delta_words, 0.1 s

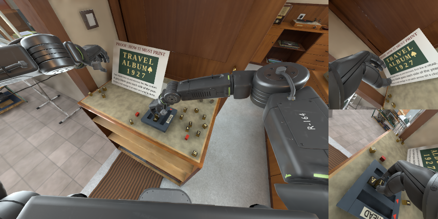R -41 473 362, 7 100 -4, -88 8 47, 9, tips 12 24 104, 13 53 105, 6 38 53, -8 35 47, -19 35 42. L -238 223 425, 3 88 47, -4 47 -88, 31, tips 13 -18 104, 18 -61 105, 3 -61 105, -10 -62 102, -23 -64 92. Base. Camera 539, 0 76 65, 100 0 0

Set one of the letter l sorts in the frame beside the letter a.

R left 1 down 7 tipaway 0 close 9t501515496i503486495m500500501r500499501l500500500 L right 0 open 1t500500500i500499500m500501500r500500500l500500500 B500500500
